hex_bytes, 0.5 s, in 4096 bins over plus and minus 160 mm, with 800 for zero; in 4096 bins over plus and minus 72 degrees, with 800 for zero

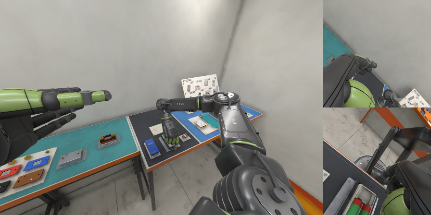R 53 493 427, -9 100 0, 46 4 -89, 54, tips 15 -1 124, 15 92 125, 6 43 74, -10 40 66, -21 39 60. L -133 80 173, 58 14 80, 81 -22 -55, 96, tips 15 12 123, 21 -106 124, 4 -106 125, -13 -107 122, -28 -104 102. Camera 540, 0 52 85, 100 0 0

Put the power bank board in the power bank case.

7D97E06578008008007B38007EE8028008008008008008008008008008008008008007ED809800800800000800800800800800800800800800800800800800800800
